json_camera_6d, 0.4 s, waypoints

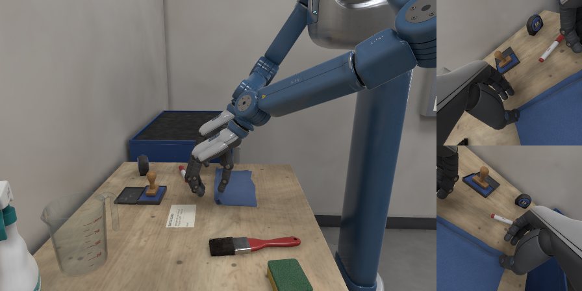R -14 59 1178, 4 96 29, -100 3 4, 38, tips 21 37 176, 30 96 178, 5 96 178, -18 97 173, -39 100 155. L -21 127 966, 2 96 29, 100 -1 -3, 38, tips 21 -37 176, 30 -96 178, 6 -96 178, -18 -97 173, -39 -100 155. Camera 462, 0 -95 -30
{"right": {"position": [-0.014, 0.059, 1.178], "rotation": [-0.028, 0.292, -0.956, -0.999, 0.027, 0.037], "gripper": 0.038, "thumb": [0.021, 0.037, 0.176], "index": [0.030, 0.096, 0.178], "middle": [0.005, 0.096, 0.178], "ring": [-0.018, 0.097, 0.173], "little": [-0.039, 0.100, 0.155]}, "left": {"position": [-0.021, 0.127, 0.966], "rotation": [0.024, -0.295, 0.955, 1.000, -0.010, -0.029], "gripper": 0.038, "thumb": [0.021, -0.037, 0.176], "index": [0.030, -0.096, 0.178], "middle": [0.006, -0.096, 0.178], "ring": [-0.018, -0.097, 0.173], "little": [-0.039, -0.100, 0.155]}}

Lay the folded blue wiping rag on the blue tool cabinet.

{"right": {"position": [0.014, 0.010, 1.163], "rotation": [-0.028, 0.294, -0.955, -0.999, 0.026, 0.037], "gripper": 0.038, "thumb": [0.021, 0.036, 0.177], "index": [0.030, 0.096, 0.178], "middle": [0.006, 0.096, 0.178], "ring": [-0.018, 0.096, 0.173], "little": [-0.039, 0.099, 0.155]}, "left": {"position": [0.007, 0.077, 0.950], "rotation": [0.025, -0.296, 0.955, 1.000, -0.010, -0.029], "gripper": 0.038, "thumb": [0.021, -0.036, 0.177], "index": [0.030, -0.096, 0.178], "middle": [0.006, -0.095, 0.178], "ring": [-0.018, -0.096, 0.173], "little": [-0.039, -0.100, 0.155]}}
